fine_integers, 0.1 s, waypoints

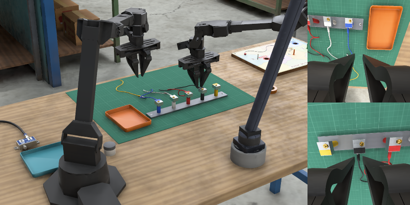R 408 -53 52, 0 0 -100, -14 99 0, 15. L 420 167 129, 1 -1 -100, -14 99 -1, 15. Camera -1040 736 818, 82 -35 -45, -39 -92 -1
40796,-5311,5168,2124,-31304,36,1545,42004,16707,12891,-2205,31226,-181,1545

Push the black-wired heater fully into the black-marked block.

40793,-5314,4843,2130,-31325,-127,1499,41993,16706,12835,-2205,31249,-142,1539
